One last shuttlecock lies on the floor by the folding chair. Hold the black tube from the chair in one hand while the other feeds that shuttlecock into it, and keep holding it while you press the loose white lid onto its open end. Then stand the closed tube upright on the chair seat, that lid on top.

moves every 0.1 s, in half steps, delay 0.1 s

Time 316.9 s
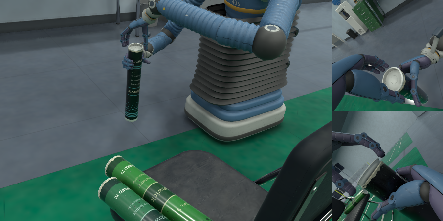C530 R481640615535494407407504465062t510505645i523584641m507580643r491585638e520660787 L481621615506599512591500458084t517485648i523386642m506385643r489385637e591577518

Lm500503500
Lt500498500m500502500
hold
hold
Lt500498500
hold
hold
Lt500498500
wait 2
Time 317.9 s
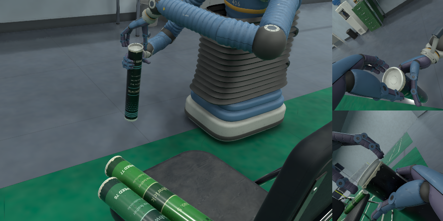C530 R481640615535494407407504465062t510505645i522584641m507580641r491585638e520660787 L481621615506599512591500458075t518479648i523388642m506389643r489385637e591577518

Rt500510501m500499500r500498499 Lt500498500
hold
hold
L498498501t501498500
hold
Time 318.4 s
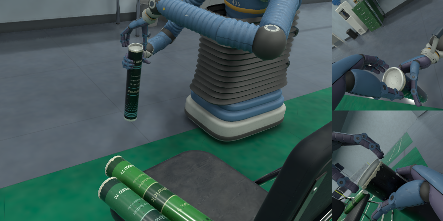C530 R481640615535494407407504465062t510505644i522584641m507580642r491585637e520660787 L481621615506599512591500458073t518477648i523388642m506389643r489385637e591577518

hold
L501496502t500498500
hold
hold
Lt498513500i500502500m500505500
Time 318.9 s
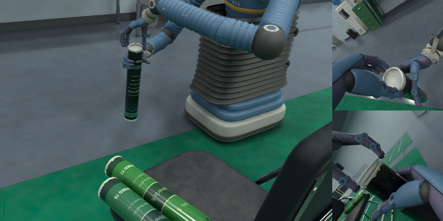C530 R481640615535494407407504465062t510505644i522584641m507580642r491585637e520660787 L480622615506599512591500458072t519475648i523388642m506389643r489385637e590577518

Lt499507500i500505501m500508501
Lt500498500i500505501m500508501
Lt500498500i500505501m500507501
Lt500498500m501507500
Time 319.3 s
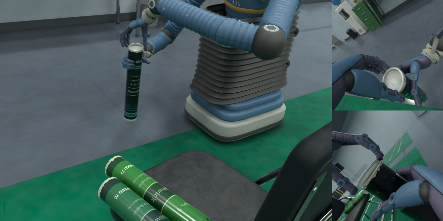C530 R481640615535494407407504465062t509505644i522584641m507580642r491585637e520660787 L480622615506599512591500458072t518481648i523393643m506396643r489385637e590577518

Lt500498500i500502500m501507500
Lt500498500i500502500m501507500
Lm501507500
Ri498488499m501499500r499499500 Lt500498500i500502500m500507500
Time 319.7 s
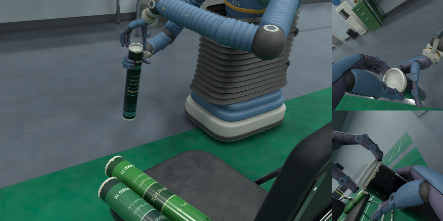C530 R481640615535494407407504465062t509505644i523584641m507580642r491585637e520660787 L480621615506599512591500458066t518479648i523396644m506399643r489385637e590577518

Lm500507500
Lm499507500
Li500502500m499507500
L501498502
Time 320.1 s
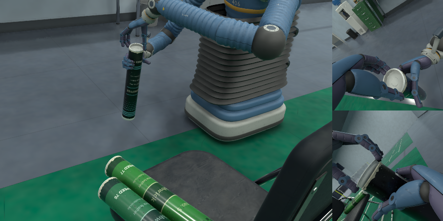C530 R481640615535494407407504465062t508505644i522584641m507580642r490585637e520660787 L480621615506599512591500458065t518480648i523398644m506401643r489385637e590577518

Lm500507500
L498498501
Rt503511502 L497496503
hold
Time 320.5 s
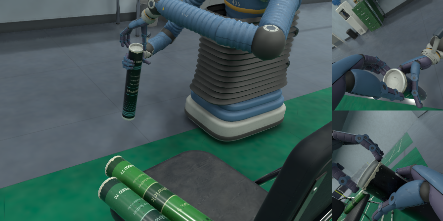C530 R481640615535494407407504465062t508505644i522584641m507580642r490585637e520660787 L480622615506599512591500458065t518480648i523399643m505402643r489385637e590577518

L500498503
hold
hold
hold
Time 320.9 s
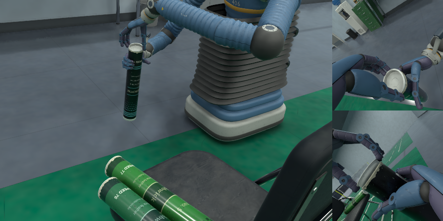C530 R481640615535494407407504465061t509506645i522584641m507580642r490585637e520660787 L479622616506599512591500458065t518481648i523399643m505402643r489385637e589577518

L501496502
L501496502498500501500
L501496502496500501500
L501496502494500502500
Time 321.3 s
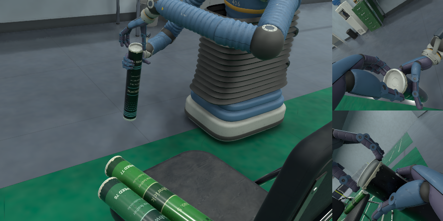C530 R481640615535494407407504465061t509506645i522584641m508580642r490585637e520660787 L479621616505599511591500458065t518481648i523399643m505403643r489385637e589577518

L503494503493500501500
L503494503493500501500
L501494504493500501500
L501496504493500501500
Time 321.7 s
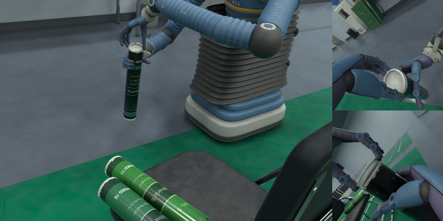C530 R481640615535494407407504465061t509506645i522584641m508580642r490585637e520660787 L479621616505600506591498458064t518480648i523400643m505403643r489385637e588576519

L503494503494500502500
L503494503494498502500
L501494502491498502500
L501496504491500502500m501499498
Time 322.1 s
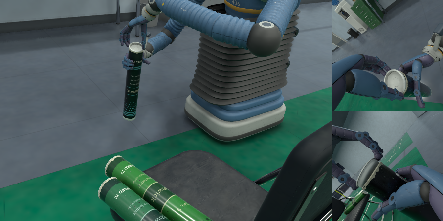C530 R481640615535494407407504465061t509505645i522584641m508580642r490585637e520660787 L479621616503600502591498459061t518478648i523400643m505404643r489385637e586575519

L503496503493500501500m502497498
L503496503496500501500m502497498
L501496502496500501500t500499500m502500499
L501496502496500501500m500502500
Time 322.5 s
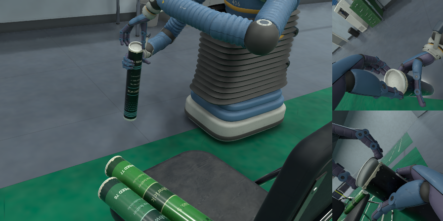C530 R481640615535494407407504465061t509506645i522584641m508580642r490585637e520660787 L479620616502600497591496460061t518477648i523400643m507402641r489385637e584573520

Lm499502501
Lm498502501
hold
hold
hold
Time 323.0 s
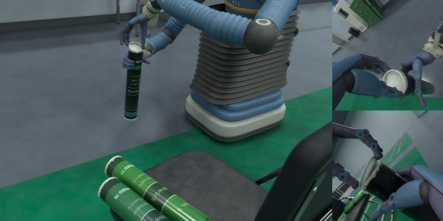C530 R481640615535494407407504465061t510506645i522584641m508580642r490585637e520660787 L479620617502600495591496460059t518476648i523400643m506404642r489385637e584573520

L500496500499500498500
Rt500510501m501500500r500498500 L500496500499500496500e490492503
L500498500498500494500
L500498500498500494500
L500496503498500494500
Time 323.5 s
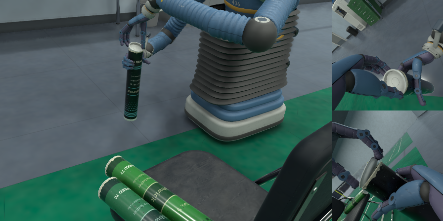C530 R481640615535494407407504465061t509506645i522584641m508580642r490585637e520660787 L479620616505600494591493460059t518476648i523400643m506404642r489385637e582571520

L500496503496500495500
L500496500496500495500
L500498500
L500498500500500497500m501501501
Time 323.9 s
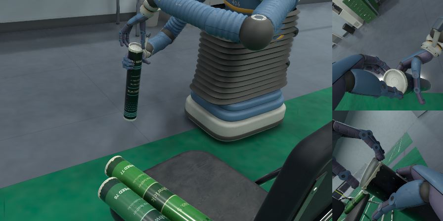C530 R481640615535494407407504465061t509506645i522584641m508580642r490585637e520660787 L479620616509599492591488460059t518476648i523400643m506404642r489385637e580570522

Lm501500500
hold
Lm500501500
Lm499501500
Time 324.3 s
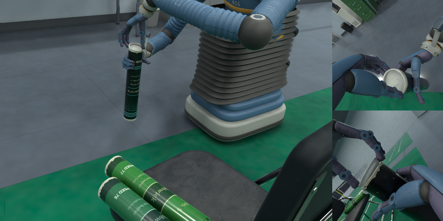C530 R481640615535494407407504465061t509506645i522584641m508580642r490585637e520660787 L479621616510599492591487460059t518476648i523400643m507404642r489385637e579570522

Rt503510501 Lt500503500i500493499m500493500
Lt500505500
Li500492499m500493500
Li500493499m500493500
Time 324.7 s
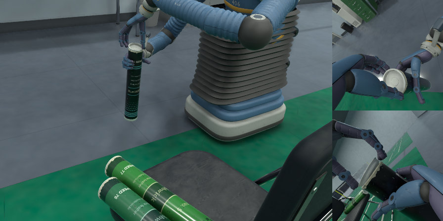C530 R481640615535494407407504465062t510505645i522584641m508580642r490584637e520660787 L479621616510599492591487460069t518480648i523393643m506398642r489385637e579570522

Lt499502500i500494499m500493500
Lt500501500i500496499m500493500
Rt500511501 Lt500498500m500494500
Lt500498500m500495500
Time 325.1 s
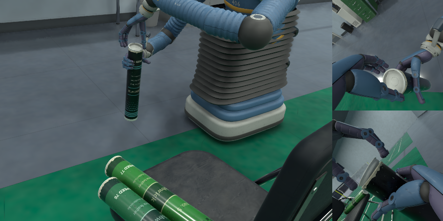C530 R481640615535494407407504465062t510505645i522584641m508580642r490584637e520660787 L479621616510599492591487460079t518482648i523386641m506389642r489385637e579570522

Lt500498500
Lt500498500
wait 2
L503496500t500499500
L503496500501498502500
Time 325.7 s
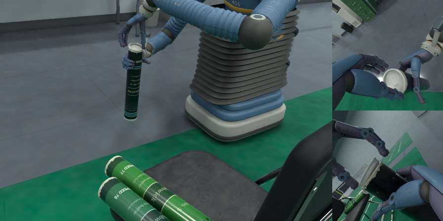C530 R481640615535494407407504465063t509504644i522584641m508580642r490584637e520660787 L479621616510599492591487460078t518478648i523386641m506385642r489385637e579570522

L504494499504496505500
L506496498507496505500
L506496498507496505500
L506496498508494506500
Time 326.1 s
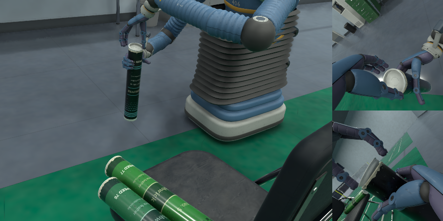C530 R481640615535494407407504465063t509504644i522584641m508580642r490584637e520660787 L480620616508600495592491462077t518478648i523386641m506385642r489385637e581571521

L506496498507494508500
L506496498505494506500
L506496498507494505500
L506496498508496506500
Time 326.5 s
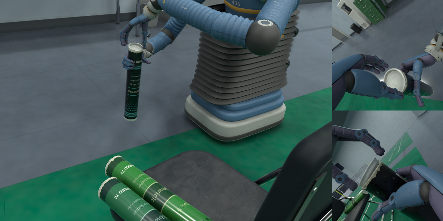C530 R481640615535494407407504465063t509504644i522584641m508580642r490584637e520660787 L480620616503600500594497466077t518478648i523386641m506385642r489385637e585574519

L506496498508496506500
L506496498508494506500
L506496498508494506500
L506498498508494506500
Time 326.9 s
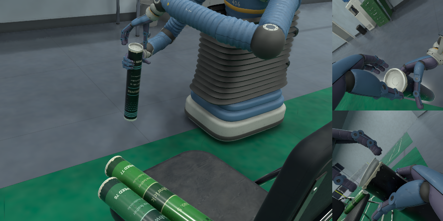C530 R481640615535494407407504465063t509504644i522584641m508580642r490584637e520660787 L481620616498600506595503469077t518478648i523386641m506385642r489385637e590576518

Rt502512502 L504496499507494505500
L504496499505494506500
L506496500505496506500
L504500499507496505500
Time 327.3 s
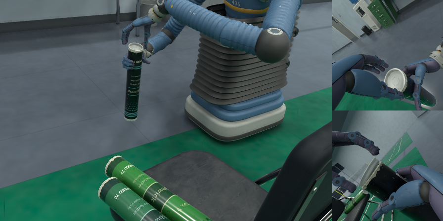C530 R481640615535494407407504465062t510506645i522584641m508580642r490584637e520660787 L481620616494599511596509474077t518478648i523386641m506385642r489385637e594579517

L503504500e511508498
L501508502503498503500e506506500
L498506504
L497508503
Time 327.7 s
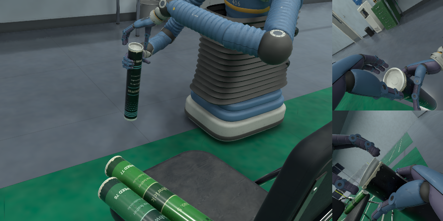C530 R481640615535494407407504465061t510506645i522584641m508580642r490584637e520660787 L482621616491599513596512476077t518478648i523386641m506385642r489385637e596580516

L497502503
L498498501
hold
hold
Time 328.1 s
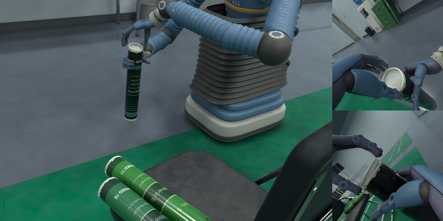C530 R481640615535494407407504465061t510506645i522584641m508580642r490584637e520660787 L481622616491599514596512476077t518478648i523386641m506385642r489385637e596581517

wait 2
Lt500499500
L501498502498500501500
hold
L503498500497500503500t500501500
Lt500498500
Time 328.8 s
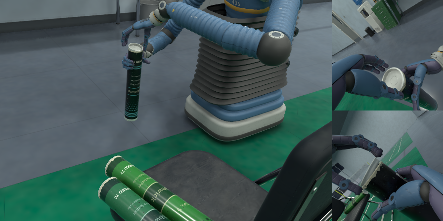C530 R481640615535494407407504465061t510506645i522584641m508580642r490584637e520660787 L481623616491599513596512476077t518478648i523386641m506385642r489385637e596582517

L501498502500500503500t500498500
Rt500510501r501498500 L501498502500500503500t500499500
L501496502498500501500t500498500
hold
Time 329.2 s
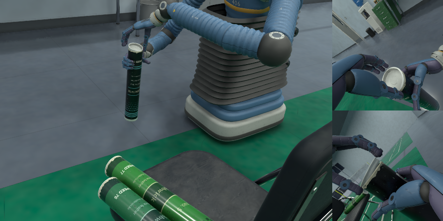C530 R481640615535494407407504465061t510506645i522584641m508580642r490584637e520660787 L481623616489599512596514476076t518477648i523386641m506385642r489385637e596582517

hold
hold
Lt499510500i500506502m500506501
Lt500501500i501506502
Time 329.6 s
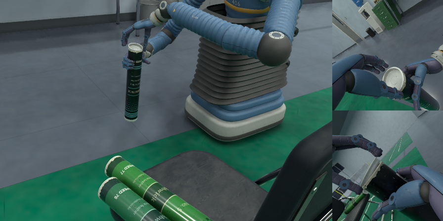C530 R481640615535494407407504465061t509506645i522584641m508580642r490585638e520660787 L481623616489599512596514476075t518476648i523386641m506385642r489385637e596582517

Lt501497500i501506502m500506501
Lt501493500i500506501m500506501
Lm500506501
Lm500506500
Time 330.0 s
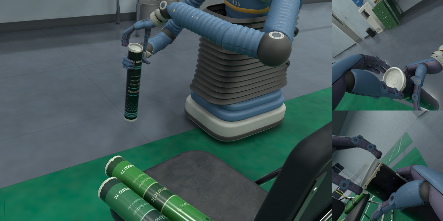C530 R481640615535494407407504465061t509506645i522584641m508580642r490585638e520660787 L481623616489599512596514476068t519477648i524394644m506393644r489385637e596582517

Li500504501m500506500
Li500505501m500506500
Lm500506500
Li500502500m500506500
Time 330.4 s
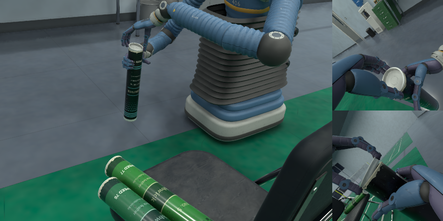C530 R481640615535494407407504465061t509506645i522584641m508580642r490585638e520660787 L481623616489599512596514476065t518478648i524397644m506399644r489385637e596582517

Rt503510501m499500500r500498499 Lm500506500
Lm500506500
hold
Rt503512502m498498499r500498500
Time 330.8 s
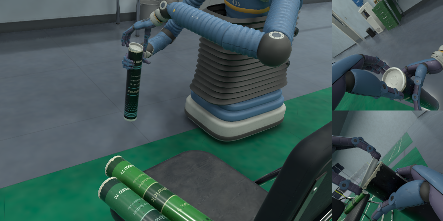C530 R481640615535494407407504465063t509504644i522584641m507580642r490584637e520660787 L481623616489599512596514476064t518478648i524398644m506401644r489385637e596582517

L500496503499500498500
L498496501499500496500
L498496501498500494500i500502500
Rt501510501m501499500 L500496500496500493500i500503500
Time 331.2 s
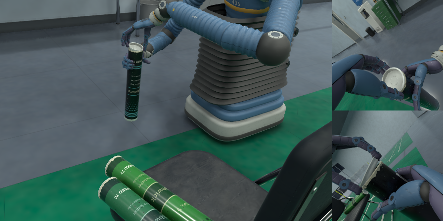C530 R481640615535494407407504465061t510506645i522584641m506579642r490584637e520660787 L481622616490599511596512476064t518479648i524398644m506402644r489385637e595582517

L498494501496502493500
L498494501496502493500
L500494503498500494500
L500496503498500494500
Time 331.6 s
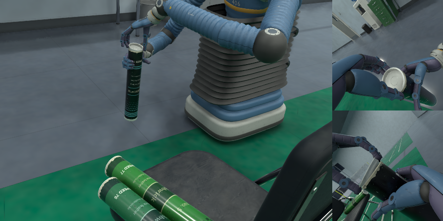C530 R481640615535494407407504465061t510505645i522584641m507580642r490584637e520660787 L480622616496600509597506475063t518479648i524399644m506402644r489385637e592579518

L500496500496500493500
Rt500511501 L500496500496500493500
L500494500
L501496502499500498500
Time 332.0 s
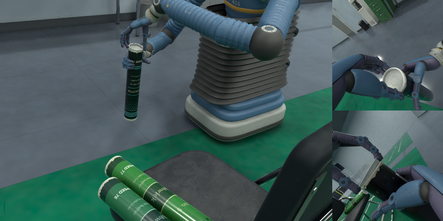C530 R481640615535494407407504465062t510505645i522584641m507580642r490584637e520660787 L480622616501600507597501475063t518479648i524399644m506402644r489385637e589578519

L501496502499500498500
hold
hold
hold
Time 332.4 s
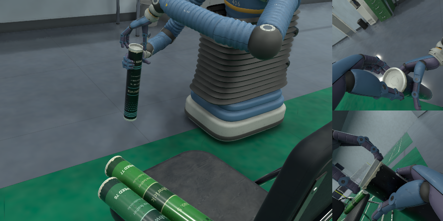C530 R481640615535494407407504465062t509505645i522584641m507580642r490584637e520660787 L480622616502600506597500475063t518479648i524399644m506402644r489385637e588577519

L501496502501500502500
L503498500
L503500500500500503500
L503500500501500504500
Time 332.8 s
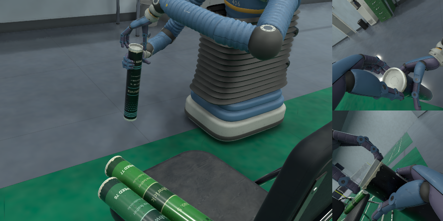C530 R481640615535494407407504465062t509505645i522584641m507580642r490584637e520660787 L480622616501600506597500475063t518479648i524399644m506402644r489385637e588577519

hold
hold
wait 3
L500496500
hold
